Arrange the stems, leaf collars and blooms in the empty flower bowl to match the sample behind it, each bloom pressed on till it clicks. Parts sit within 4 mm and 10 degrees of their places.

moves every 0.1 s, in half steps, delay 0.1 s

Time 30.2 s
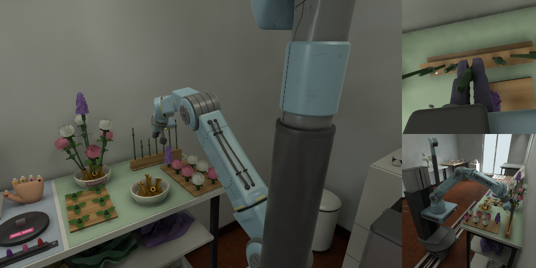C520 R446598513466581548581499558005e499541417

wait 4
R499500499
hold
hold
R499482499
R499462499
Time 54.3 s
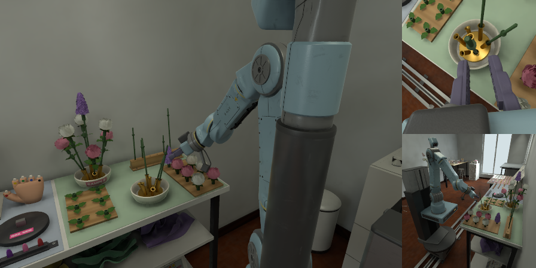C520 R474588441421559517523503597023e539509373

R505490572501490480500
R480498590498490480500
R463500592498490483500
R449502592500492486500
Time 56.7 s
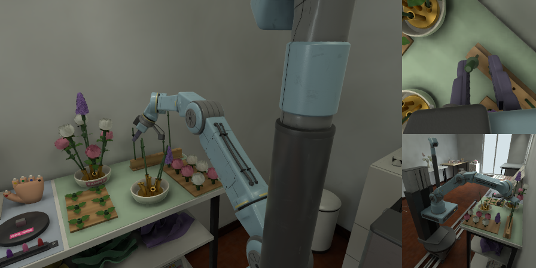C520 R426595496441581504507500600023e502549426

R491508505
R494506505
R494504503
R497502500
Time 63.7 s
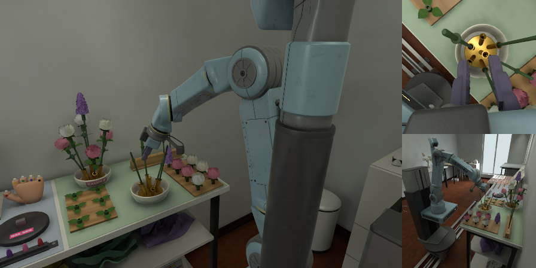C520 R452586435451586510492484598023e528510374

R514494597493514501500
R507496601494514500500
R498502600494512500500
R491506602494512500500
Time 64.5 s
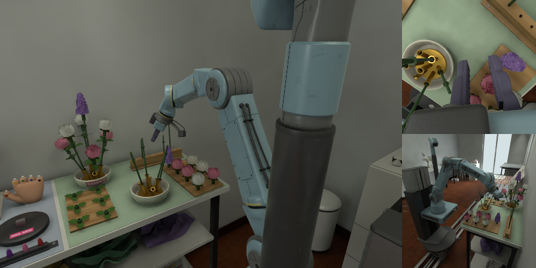C520 R450587478453588511511494599023e517523402

R456522585496514501500
R451526579494512500500
R454526559496510501500
R466524540497510503500
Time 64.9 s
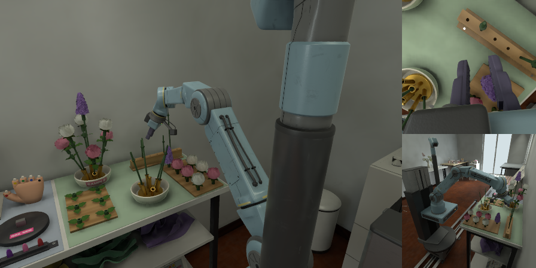C520 R441593495454588511520499598023e506538418

R474520522499508501500
R481516509
R491508503
R497502503500500500500
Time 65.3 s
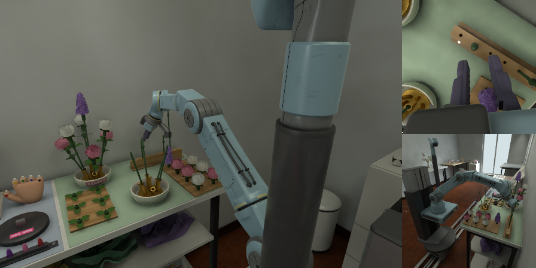C520 R436596500454588512524500597023e501547424

hold
hold
R492514500
R481524504
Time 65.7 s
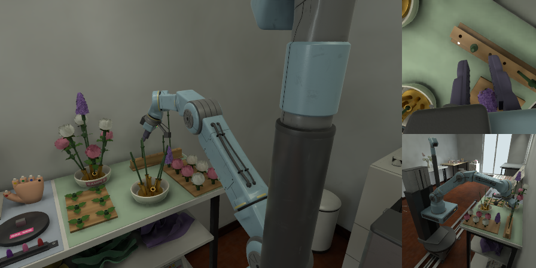C520 R436597500454588512524500597023e501548424

R481526506
R486520508
R491514508
R493512507
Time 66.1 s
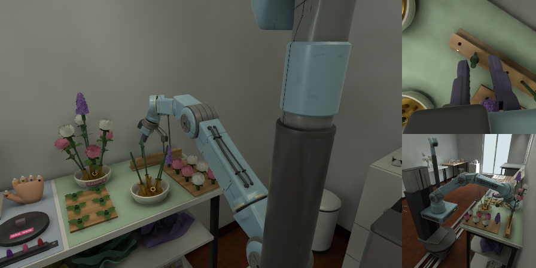C520 R432602501454588512524500597023e498552426

R497506506
R497504503
hold
hold
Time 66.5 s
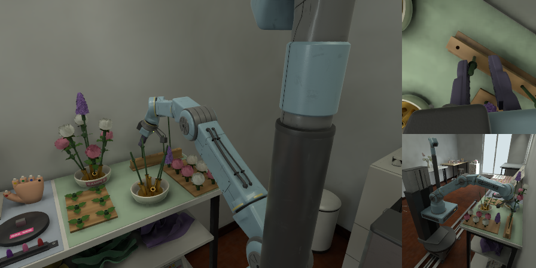C520 R431603502454588512524500597023e497554427

R500500500500500500477
hold
hold
hold
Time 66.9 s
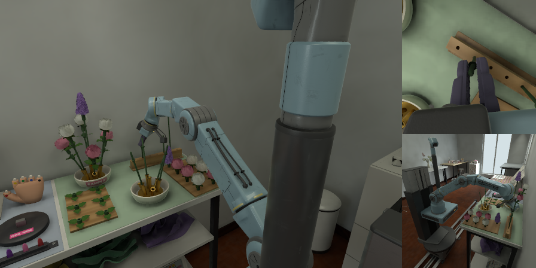C520 R431603502454588512524500597006e497554427

hold
hold
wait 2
R500480500
R500458500
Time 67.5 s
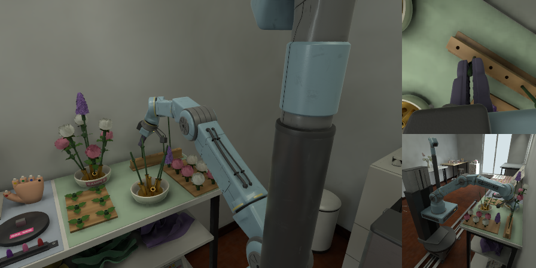C520 R431603502454588512524500597005e497554427

R500444500
R500444497
R499460482499498493500
R497476462499496487500
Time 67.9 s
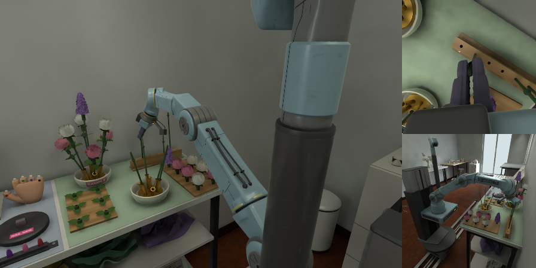C520 R431593502454588512524500597005e497553427

R492488430499494482500
R493492405498492477500e481440427
R492494392498492477500
R492498392495492477500
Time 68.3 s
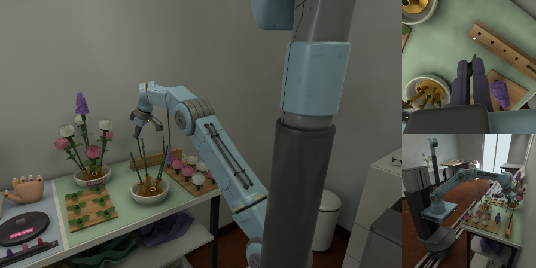C520 R430589488465593509520498598005e494545417

R494498391496492479500
R492502389496492479500
R492502389495492477500
R495506398495492477500
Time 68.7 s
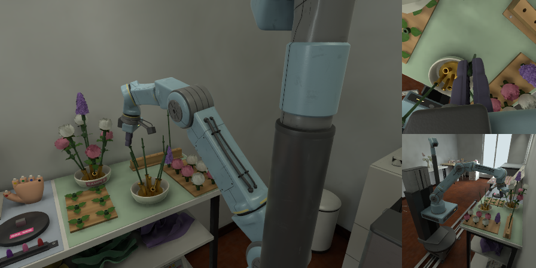C520 R428589464480598505514498599005e493534401

R498510419495492480500
R502512441495492483500
R507516469498496489500
R507518488499498496500
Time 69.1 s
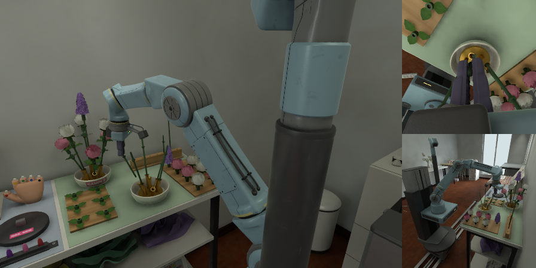C520 R428591446494600501508499600005e491530391

R506512497
hold
R500500500
hold
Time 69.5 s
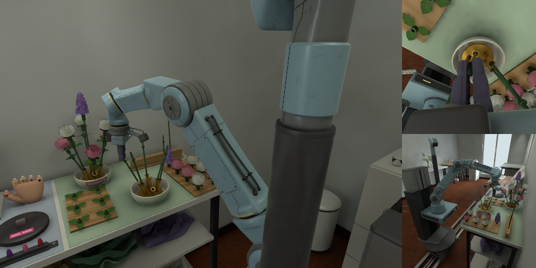C520 R429593445496600501507500600005e491529391

hold
R500504500
R503506500
R506510500
R507514499
R507516499
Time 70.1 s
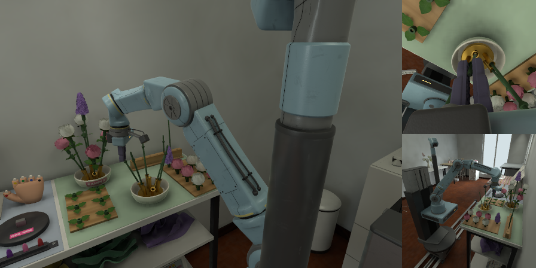C520 R430595445496600501507500600005e491529391

R506512500
R504508502
hold
hold
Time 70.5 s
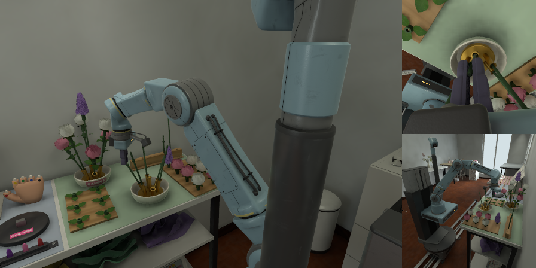C520 R431597445496600501507500600005e492529391

hold
R504510499
R510520499
R510520499
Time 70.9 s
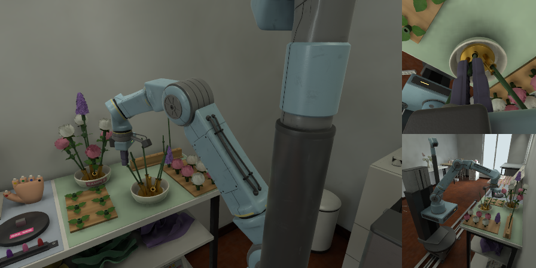C520 R431598445496600501507500600005e492529391

R508516500
R506512500
R504508502
R503504500
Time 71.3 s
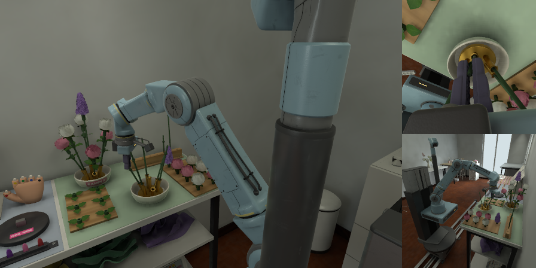C520 R433602445496600501507500600005e492529391

R503504500500500500517
hold
hold
hold
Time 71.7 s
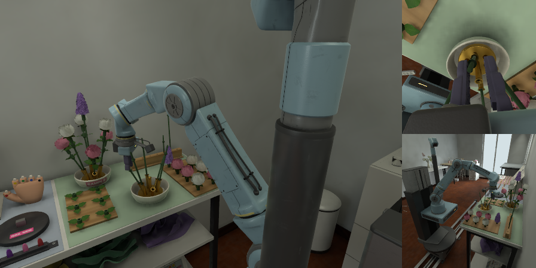C520 R434603445496600501507500600023e493529391

hold
hold
R502490496
R503476492
R506462492
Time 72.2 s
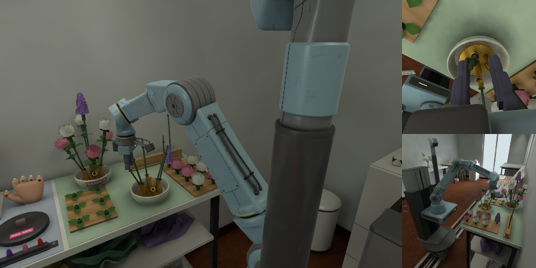C520 R434601444496600501507500600023e493528390

R507454499
R507450516501502501500
R503446533505506506500
R505440555507510510500
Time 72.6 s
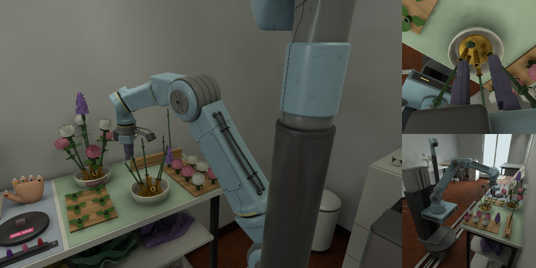C520 R435591446495600502508498600023e496526389

R508434570508514514500
R514436583508516517500
R518440587509516519500
R524446590511516520500
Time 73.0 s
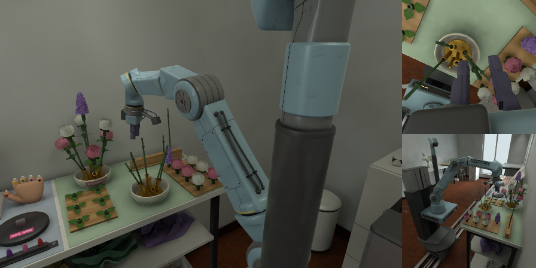C520 R437579459486599508518495598023e498527394

R528454589509518522500
R535464590511518523500
R539470595510518526500
R542478589508518526500e524508535
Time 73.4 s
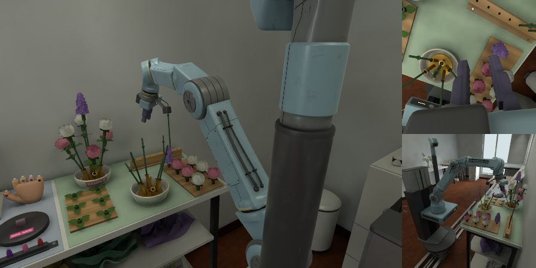C520 R443568479472594518531491595023e503529402

R548490589508518526500e527508535
R552502588509516527500e534508536
R557510587508516526500
R555524580506516524500
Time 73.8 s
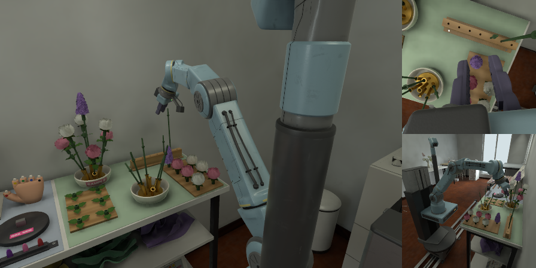C520 R455566501456585529546494588023e509531411

R554536575505514523500
R541540561504510519500
R520540544501508513500
R501532527501504507500
